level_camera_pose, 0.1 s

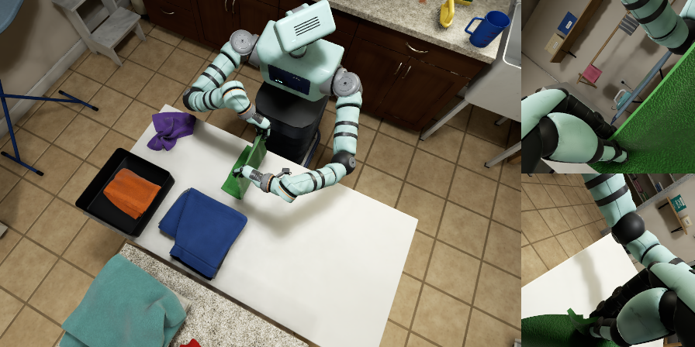R 14 965 544, -1 99 -16, 93 -5 -36, 0, tips 13 33 105, 18 42 105, 3 40 104. L -68 966 384, -58 79 19, 71 61 -36, 0, tips 13 -34 106, 18 -45 106, 4 -43 106. Base. Camera 2014, 1 93 37, 100 -1 0
R504741386499599484593495464000t500500500i500500500m500500500 L483742346442579519571561464000t500500500i500500500m500500500 B500500500

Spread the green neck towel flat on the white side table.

R508746384498599485593497464000t506540474i496474484m502489494 L487746344443580519572559464000t506455473i495530483m500514491
